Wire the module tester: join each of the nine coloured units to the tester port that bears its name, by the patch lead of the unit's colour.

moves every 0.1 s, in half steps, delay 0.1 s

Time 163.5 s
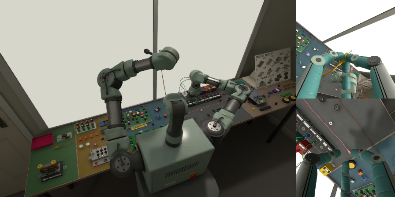C542 R585723495513599511424517437026t500480646i518510647m482510647e631668445 L516622465492553584495415553006t500509643i511496644m490495644e453616412

B495433499
B495434499
B496436499
B496438499
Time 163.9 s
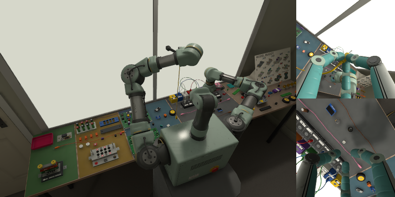C542 R612723502513599511424517437026t500480646i518510647m482510647e657668452 L542621472492553584495415553006t500509643i511496644m490495644e479616420

B496440498
B496442499
B497446499
Li482503490 B497449499
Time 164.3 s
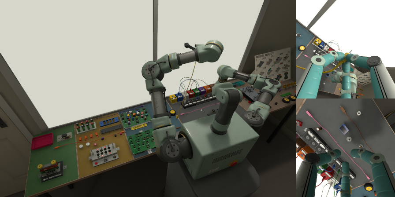C542 R635723508513599511424517437026t500480646i518510647m482510647e680668458 L565622479492553584495415553006t500509643i511496644m490495644e502616427

B497453499
B497457499
Li481503490 B498462500
B498467499
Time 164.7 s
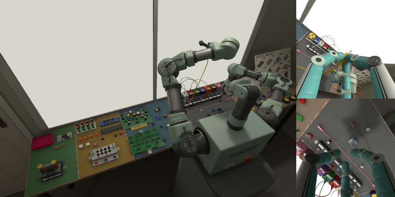C542 R653723513513599511424517438026t500480646i518510647m482510647e699668463 L584621484492553585495415553006t500509643i511496644m490495644e521616432

B498472500
B498478500
Lt501499500 B499483500
Lt501499500 B499488499
